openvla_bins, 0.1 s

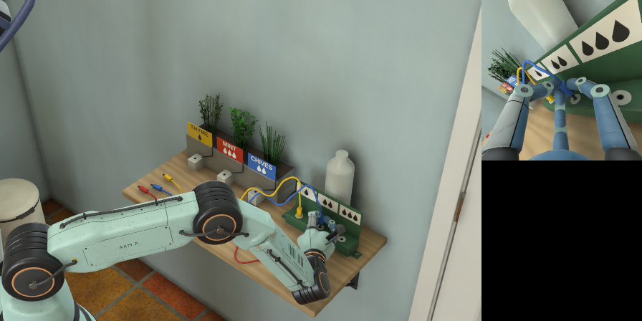R 208 154 1782, 18 -56 81, 36 80 48, 11, tips 0 -13 146, 15 10 147, -9 2 144. Base. Camera 1290, 0 -79 -62

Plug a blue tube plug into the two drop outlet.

128 128 130 128 128 128 0 128 128 128 128 128 128 128 128 128 128 128 128
